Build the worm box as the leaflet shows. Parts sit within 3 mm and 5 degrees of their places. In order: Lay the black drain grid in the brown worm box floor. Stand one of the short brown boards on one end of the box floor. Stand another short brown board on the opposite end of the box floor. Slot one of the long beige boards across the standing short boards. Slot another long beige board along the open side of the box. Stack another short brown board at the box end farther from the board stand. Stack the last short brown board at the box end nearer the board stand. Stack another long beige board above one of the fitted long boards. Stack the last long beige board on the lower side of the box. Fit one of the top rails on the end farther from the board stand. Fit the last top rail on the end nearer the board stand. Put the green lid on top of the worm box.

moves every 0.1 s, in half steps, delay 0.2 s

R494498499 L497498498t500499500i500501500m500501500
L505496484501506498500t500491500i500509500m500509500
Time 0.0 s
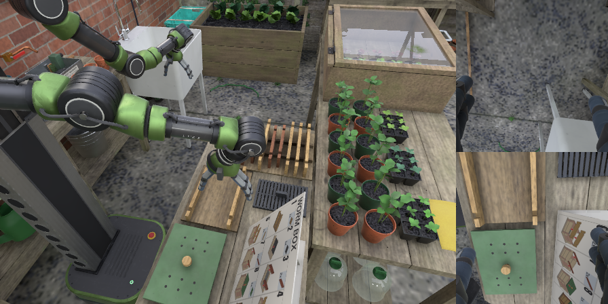C545 R490664372500600500598500480126t500425646i512574647m488574647e427575364 L420688588500600500402500519126t500575645i512426647m488426647e388633514

L517492464499514497500t500488500i500512500m500512500
L532488438497526494500t500489500i500511500m500511500
L546482418495536492500t500498500i500500499m500500499
L553480401494544490500t500491501i500506501m500506501
L560478394494548490500t500497500i500504500m500504500
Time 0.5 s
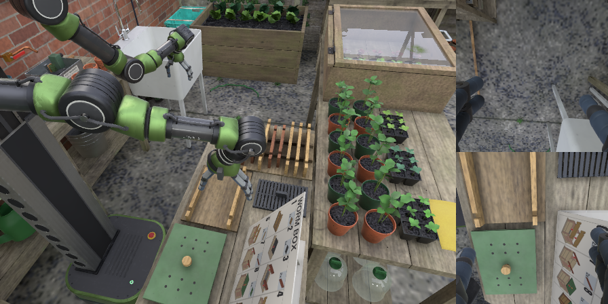C545 R490664372500600500598500480126t500425646i512574647m488574647e426577364 L425687581502600499405502530108t500563646i512438647m488438647e387635510

R492496498 L561476389493550489500t500492501i500507501m500507501
L561476389492552490500t500482501i500514501m500514501
L561476389489554491500t500497500i500502500m500502500
L561474389489556491500t500491500i500508500m500508500
L562472390489558491500t500511498i500493499m500493499
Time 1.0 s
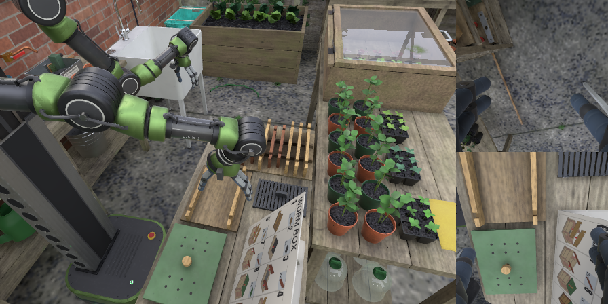C545 R490664372500600500598500480126t500425646i512574647m488574647e427576364 L439682557508599492423511563085t500550647i512448648m488448648e385642495

L561472389488560493500
L561472389485560494500
L561472389484560495500
L561470392484560495500t500501500
L560470394486562496500
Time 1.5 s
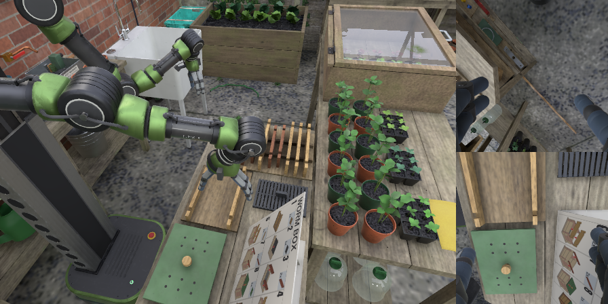C545 R490664372500600500598500481126t500425646i512574647m488574647e427576364 L453676532506598479460522589099t500559645i512443647m488443647e386644486

L558470395485562498500
L558470395484562500500
L554470400485558503500
L549472408486554504500
L540476424489546503500
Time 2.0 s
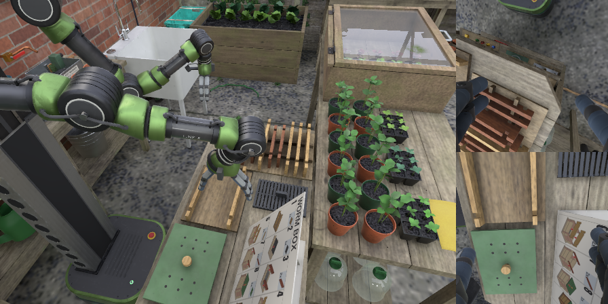C545 R490664372500600500598500481126t500425646i512574647m488574647e427575364 L467670508494594468506533594100t500559646i512442647m488442647e392643482

L531480439490536501500
L519486460493524500500
L509492480
hold
hold
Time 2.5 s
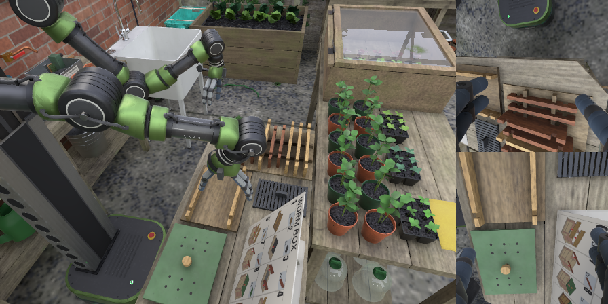C545 R490664372500600500598500480126t500425646i512574647m488574647e427575364 L475666494481592464532540586100t500559646i512442647m488442647e401639479

hold
hold
hold
L495496497
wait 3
B501501500
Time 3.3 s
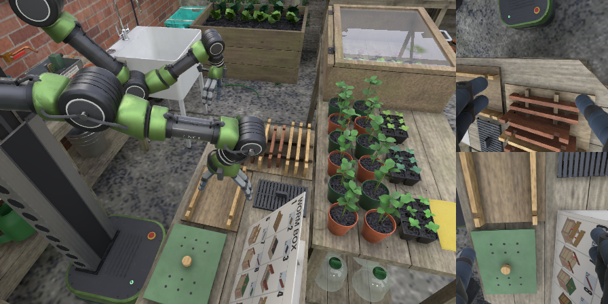C545 R490664372500600500598500480126t500425646i512574647m488574647e427575364 L475665493481591464533540585100t500559646i512442647m488442647e401639479

B505506499
B512516497
B520527495
B527536494
L506506510 B532543494
B536547493
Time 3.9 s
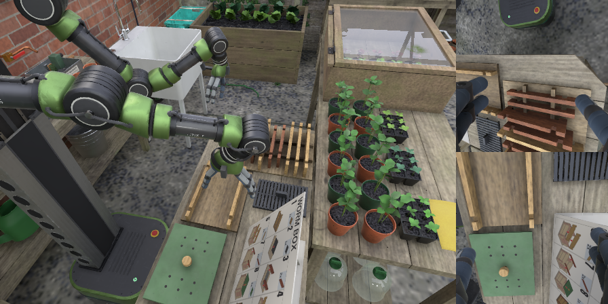C545 R494663374500600500598500480126t500425646i512574647m488574647e432576369 L480664496481592465534540585100t500559646i512442647m488442647e408639484

B538550492
B538550491
B536547492
B533542493
B527535494
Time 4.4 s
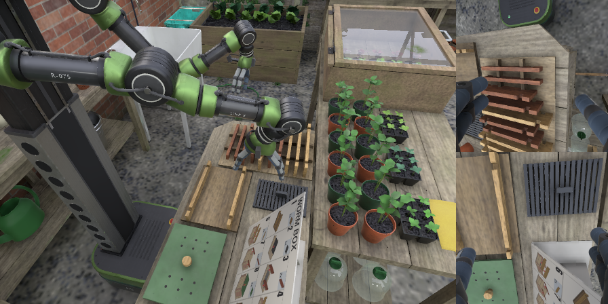C545 R519664393499600500597500477126t500425646i512574647m488574647e455576387 L508666514480591465536540584100t500559646i512442647m488442647e433639502

B520527495
B513517497
B506508499
hold
hold
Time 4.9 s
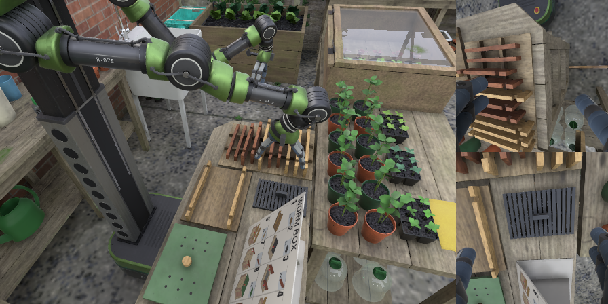C545 R535664403499600500597501475126t500425646i512574647m488574647e471574398 L527666525479591465538541583100t500559646i512442647m488442647e451639514

hold
hold
hold
hold
hold
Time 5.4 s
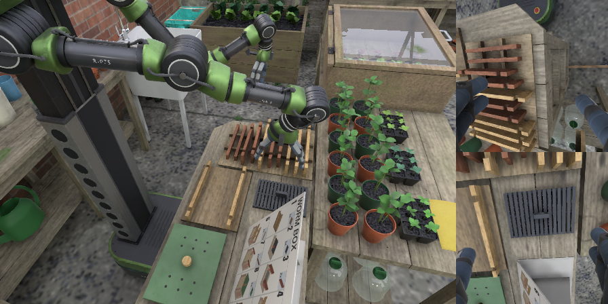C545 R534664402500600500597500475126t500425646i512574647m488574647e471575399 L526665524479591465538540583100t500559646i512442647m488442647e452639515

hold
hold
hold
hold
R500514500499488495500t500504500i500496500m500496500 L493494480499512497500
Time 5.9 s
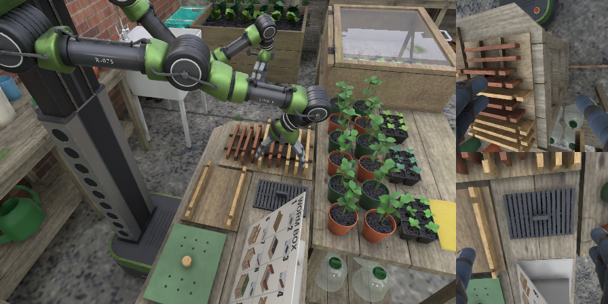C545 R535664403500600500597500475126t500425646i512574647m488574647e471575399 L527665525479591465538540583100t500559646i512442647m488442647e452639515

R506530501500476488500t500512500i500488500m500488500 L489490456500524496500
R510548503498462483500 L480484428500540493500
R512558503498452480500t500511499i500490499m500490499 L476480411498550492500
R511562504496444479500t500511499i500490499m500490499e470590519 L473476400498556492500
R511562504496440479500t500511500i500489500m500489500 L472478398496558491500
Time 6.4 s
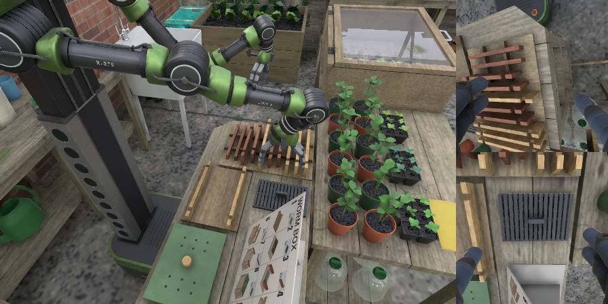C545 R537669403505600500599495487112t500435646i512563647m488563647e470580400 L525664519477592468549539578100t500559646i512442647m488442647e450640512

R509558505493438480500t500512500i500488500m500488500 L474476394496558491500
R505554503492438482500t500513500i500487500m500487500 L473476391493560491500
R502552501490438485500t500512500i500488500m500488500 L474476390493562491500
R503548499488436486500t500512500i500488500m500488500 L474476390492562490500
R500542496487436487500t500512500i500488500m500488500 L479476395491558492500
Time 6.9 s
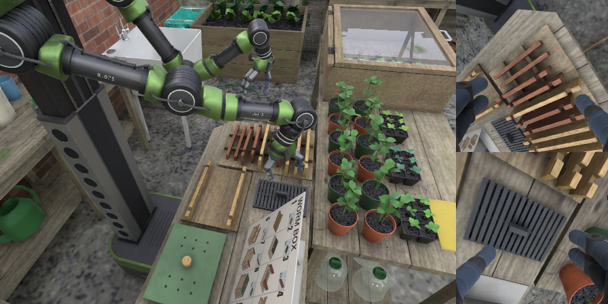C545 R541683404520598502592481533079t500452645i512547647m488547647e463599404 L520659496471593478581536547100t500559646i512442647m488442647e446643504

R497538494485436486500t500512500i500488500m500488500 L481478403491552495500
R493532489482438487500t500512500i500488500m500488500 L484482421493542496500
R489528487480438491500t500512500i500488500m500488500 L487486439495532497500
R486522485478442494500t500505500i500496500m500496500 L491490464497520498500
R483518485478448494500t500507498i500495499m500495499
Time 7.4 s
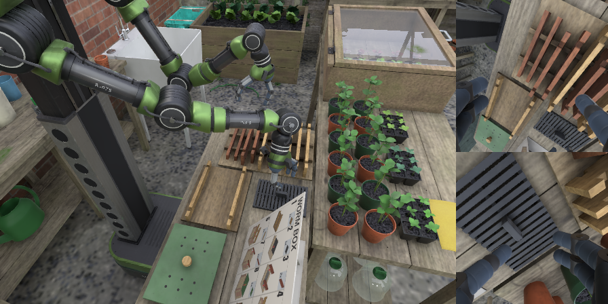C545 R542693404528596504563479575044t500470646i512530647m488530647e453614406 L515655473468594486594533506100t500559646i512442647m488442647e445643497

R482520487480458495500t500502500i500498500m500498500
R483520490483470497500t500504500i500495500m500495500
R490514494489482498500t500502501
R493506496t500509497i500493498m500493498
Rt500501500i500498500m500498500
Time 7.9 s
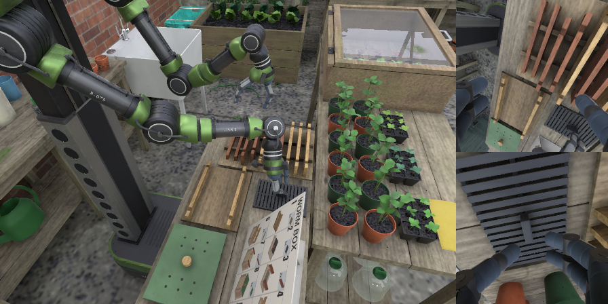C545 R539698400530595500529490595027t500478645i512522646m488522646e442626407 L514654469468594488595532497100t500559646i512442647m488442647e445642495

hold
hold
Rt500498501
hold
R496496500
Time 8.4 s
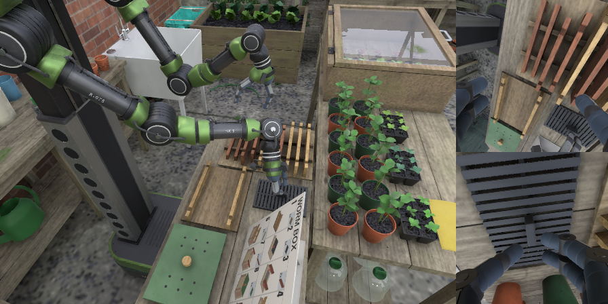C545 R538699400531595499526492596021t500480645i512519646m488519646e441627407 L515654469468594488595532497100t500559646i512442647m488442647e445642495

hold
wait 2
R500510500500498500500
R502522501500496500500
R502532501
R500532500
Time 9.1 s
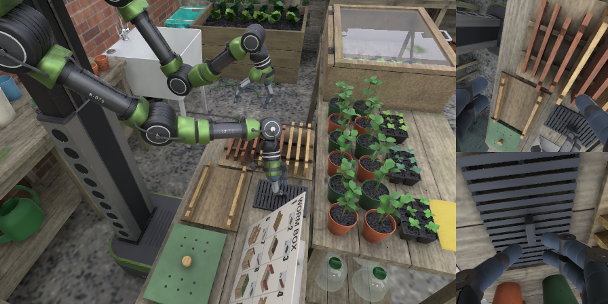C545 R538699400531595500525492596022t500480646i512519646m488519646e441627407 L515654469468594488595532497100t500559646i512442647m488442647e445642495

R498530499501498498500
R497524498
R496514500 L497498498
R496504500500500500500
hold
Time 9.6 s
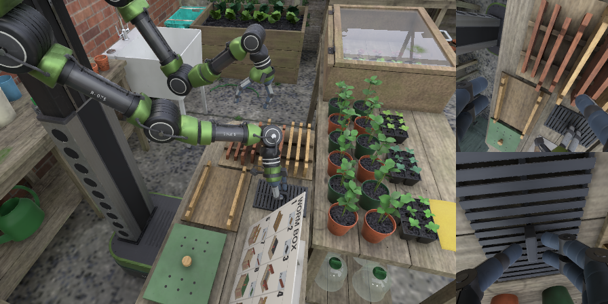C545 R539707400531595500523492597022t500480646i512519646m488519646e444625407 L515654469468594488595532497100t500559646i512442647m488442647e445642495

hold
hold
Rt500505500i500495500m500495500
hold
Rt500505500
Rt500505500i500495500m500495500
